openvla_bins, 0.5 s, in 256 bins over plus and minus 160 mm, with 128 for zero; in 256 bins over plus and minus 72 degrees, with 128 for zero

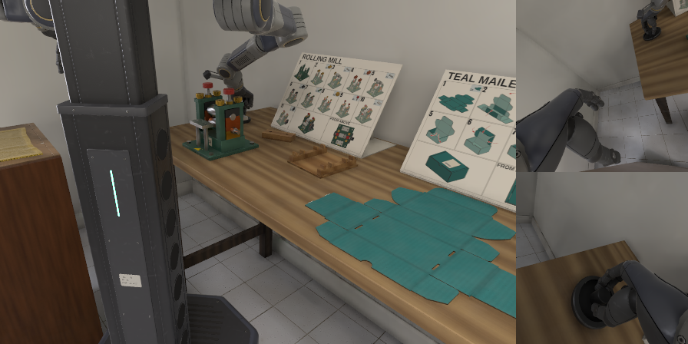R -76 -225 1445, 0 91 41, 36 -38 85, 19, tips 15 30 124, 24 64 125, 6 63 125, -10 40 63, -21 40 56. L -585 -335 1155, 0 91 41, -44 36 -82, 84, tips 15 3 124, 24 -96 126, 7 -96 125, -10 -40 66, -22 -40 59. Base. Camera 411, 0 -91 -41

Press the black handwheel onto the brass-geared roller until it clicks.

128 90 78 111 140 149 12 128 128 128 128 127 127 128 128 128 128 129 124 127 129 125 128 128 128 128 128 128 221 128 128 128 128 128 128 128 128 128 128 128 128 128 128 128 128 128 128
